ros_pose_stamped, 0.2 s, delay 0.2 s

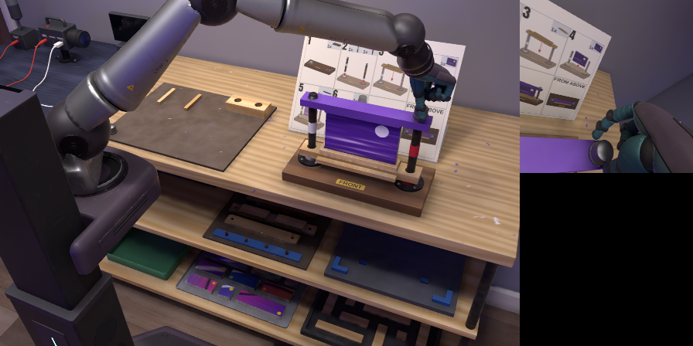R 501 -546 241, 0 0 -100, 87 -49 0, 9, tips -3 30 125, 32 63 125, 7 45 69, -10 42 62, -22 41 55. Base. Camera -499 -653 847, 69 35 -63, 42 -91 -4
pose: {position: {x: 0.5009, y: -0.5460, z: 0.2408}, orientation: {x: 0.862, y: 0.507, z: 0.001, w: 0.001}}
gripper: {position: 0.0087}
thumb: {thumb_x: -0.0027, thumb_y: 0.0302, thumb_z: 0.1249}
index: {index_x: 0.0322, index_y: 0.0628, index_z: 0.1250}
middle: {middle_x: 0.0065, middle_y: 0.0449, middle_z: 0.0694}
ring: {ring_x: -0.0098, ring_y: 0.0421, ring_z: 0.0620}
little: {little_x: -0.0220, little_y: 0.0408, little_z: 0.0554}
base: {forward: 0.0000, left: 0.0000, turn_left: 0.000}

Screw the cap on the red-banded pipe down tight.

pose: {position: {x: 0.5009, y: -0.5461, z: 0.2407}, orientation: {x: 0.862, y: 0.507, z: 0.001, w: 0.001}}
gripper: {position: 0.0000}
thumb: {thumb_x: 0.0120, thumb_y: 0.0422, thumb_z: 0.1240}
index: {index_x: 0.0242, index_y: 0.0500, index_z: 0.1216}
middle: {middle_x: 0.0065, middle_y: 0.0448, middle_z: 0.0686}
ring: {ring_x: -0.0098, ring_y: 0.0421, ring_z: 0.0616}
little: {little_x: -0.0217, little_y: 0.0409, little_z: 0.0550}
base: {forward: -0.0001, left: -0.0001, turn_left: 0.000}
